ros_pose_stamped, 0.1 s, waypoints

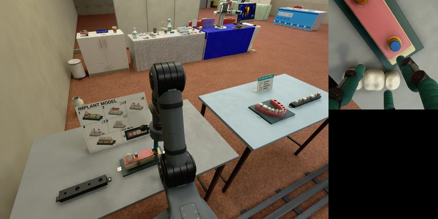R 441 -123 108, -1 0 -100, 100 -4 -1, 63. Base. Camera 12 123 814, 65 -41 -64, -53 -85 0
pose: {position: {x: 0.4408, y: -0.1231, z: 0.1078}, orientation: {x: -0.721, y: -0.693, z: 0.002, w: 0.003}}
gripper: {position: 0.0632}
base: {forward: 0.0000, left: 0.0000, turn_left: 0.000}

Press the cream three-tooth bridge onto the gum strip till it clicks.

pose: {position: {x: 0.4182, y: -0.1325, z: 0.1018}, orientation: {x: -0.608, y: -0.794, z: -0.001, w: 0.004}}
gripper: {position: 0.0833}
base: {forward: 0.0000, left: -0.0001, turn_left: 0.000}
